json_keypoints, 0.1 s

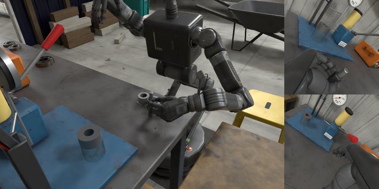R 434 -56 327, 0 0 -100, 100 0 0, 96, tips 15 -12 123, 21 106 124, 4 106 125, -13 107 122, -28 104 102. L 550 220 75, -5 -96 -26, -100 5 0, 17, tips 14 -24 125, 24 -56 125, 6 -57 126, -10 -40 58, -21 -40 53. Camera 1073 603 566, -64 -52 -57, -60 80 -5
{"right": {"points": [433.8, -55.9, 447.1, 375.6, -56.1, 327.2, 491.6, -56.1, 327.0], "thumb": [14.9, -12.0, 123.1], "index": [21.1, 105.6, 124.2], "middle": [3.9, 106.3, 125.3], "ring": [-12.6, 106.7, 121.6], "little": [-28.2, 104.3, 102.2]}, "left": {"points": [556.4, 336.1, 106.5, 531.7, 221.4, 75.2, 568.8, 219.4, 75.3], "thumb": [14.1, -24.1, 124.5], "index": [24.3, -55.7, 125.2], "middle": [6.3, -57.0, 125.6], "ring": [-9.6, -40.1, 58.4], "little": [-21.2, -39.9, 53.1]}}

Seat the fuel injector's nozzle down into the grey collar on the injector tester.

{"right": {"points": [433.5, -56.3, 447.2, 375.4, -56.4, 327.2, 491.4, -56.4, 327.2]}, "left": {"points": [555.6, 336.5, 138.0, 538.4, 221.4, 106.7, 560.6, 220.2, 106.8], "thumb": [16.3, -44.5, 119.4], "index": [22.0, -45.8, 121.4], "middle": [5.6, -47.4, 121.2], "ring": [-9.7, -40.9, 56.7], "little": [-21.0, -40.5, 52.2]}}
